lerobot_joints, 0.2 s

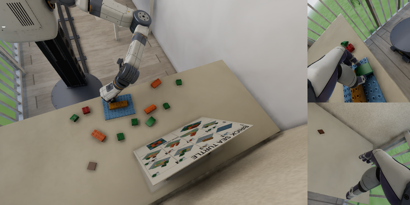R joints 97 35 -82 118 -116 92 -100, 515 -78 244, 0 0 -100, 100 0 0, 96, tips 15 -12 123, 21 106 124, 4 106 125, -13 107 122, -28 104 102. L joints 34 68 -42 102 105 -72 -68, 443 307 37, 0 0 -100, -3 100 0, 15, tips 15 -25 124, 15 -65 126, 7 -45 63, -10 -42 56, -22 -42 51. Torso joints 606. Base. Camera 853 347 738, -42 23 -88, 28 95 11
{"right_j1.pos": 96.7, "right_j2.pos": 35.4, "right_j3.pos": -82.2, "right_j4.pos": 118.1, "right_j5.pos": -116.3, "right_j6.pos": 92.4, "right_j7.pos": -99.6, "right_grip.pos": 100, "right_thumb_x.pos": 14.9, "right_thumb_y.pos": -12.0, "right_thumb_z.pos": 123.1, "right_index_x.pos": 21.1, "right_index_y.pos": 105.6, "right_index_z.pos": 124.2, "right_middle_x.pos": 3.9, "right_middle_y.pos": 106.3, "right_middle_z.pos": 125.3, "right_ring_x.pos": -12.6, "right_ring_y.pos": 106.7, "right_ring_z.pos": 121.6, "right_little_x.pos": -28.2, "right_little_y.pos": 104.3, "right_little_z.pos": 102.2, "left_j1.pos": 33.6, "left_j2.pos": 68.1, "left_j3.pos": -41.6, "left_j4.pos": 102.4, "left_j5.pos": 104.9, "left_j6.pos": -72.1, "left_j7.pos": -68.1, "left_grip.pos": 16, "left_thumb_x.pos": 15.5, "left_thumb_y.pos": -24.6, "left_thumb_z.pos": 124.4, "left_index_x.pos": 14.9, "left_index_y.pos": -65.2, "left_index_z.pos": 125.6, "left_middle_x.pos": 6.7, "left_middle_y.pos": -44.8, "left_middle_z.pos": 63.0, "left_ring_x.pos": -10.4, "left_ring_y.pos": -42.2, "left_ring_z.pos": 56.0, "left_little_x.pos": -22.0, "left_little_y.pos": -42.0, "left_little_z.pos": 50.7, "t1.pos": 605.8, "forward.pos": 0.0, "left.pos": 0.0, "turn_left.pos": 0.0}

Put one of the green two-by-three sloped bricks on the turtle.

{"right_j1.pos": 96.7, "right_j2.pos": 35.4, "right_j3.pos": -82.2, "right_j4.pos": 118.1, "right_j5.pos": -116.3, "right_j6.pos": 92.4, "right_j7.pos": -99.6, "right_grip.pos": 100, "right_thumb_x.pos": 14.9, "right_thumb_y.pos": -12.0, "right_thumb_z.pos": 123.1, "right_index_x.pos": 21.1, "right_index_y.pos": 105.6, "right_index_z.pos": 124.3, "right_middle_x.pos": 3.9, "right_middle_y.pos": 106.3, "right_middle_z.pos": 125.3, "right_ring_x.pos": -12.6, "right_ring_y.pos": 106.7, "right_ring_z.pos": 121.6, "right_little_x.pos": -28.2, "right_little_y.pos": 104.3, "right_little_z.pos": 102.2, "left_j1.pos": 33.9, "left_j2.pos": 67.7, "left_j3.pos": -41.7, "left_j4.pos": 102.0, "left_j5.pos": 104.9, "left_j6.pos": -72.6, "left_j7.pos": -68.4, "left_grip.pos": 0, "left_thumb_x.pos": 17.3, "left_thumb_y.pos": -46.0, "left_thumb_z.pos": 118.6, "left_index_x.pos": 18.6, "left_index_y.pos": -45.2, "left_index_z.pos": 119.5, "left_middle_x.pos": 6.6, "left_middle_y.pos": -44.8, "left_middle_z.pos": 63.1, "left_ring_x.pos": -10.7, "left_ring_y.pos": -42.4, "left_ring_z.pos": 55.9, "left_little_x.pos": -21.6, "left_little_y.pos": -42.0, "left_little_z.pos": 50.5, "t1.pos": 605.8, "forward.pos": 0.1, "left.pos": 0.0, "turn_left.pos": 0.0}
